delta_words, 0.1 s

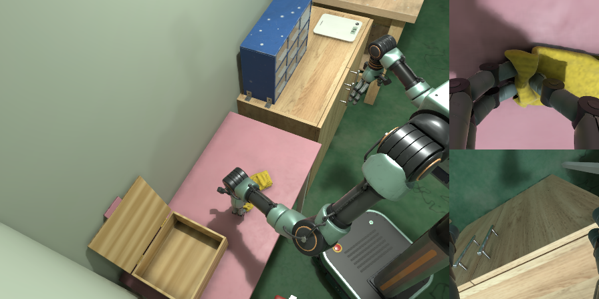R 469 1116 961, 0 100 0, -84 0 -55, 126, tips 0 -75 146, 12 74 147, -12 74 147. L -68 1228 523, 2 100 4, 35 -4 93, 10, tips 0 13 145, 12 -13 146, -12 -14 146. Base. Camera 1246, -9 84 54, 99 11 0

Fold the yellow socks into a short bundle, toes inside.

R right 0 L right 1 down 2 away 2 tipaway 0 close 7t500497500i500505500m500504500 B500500500
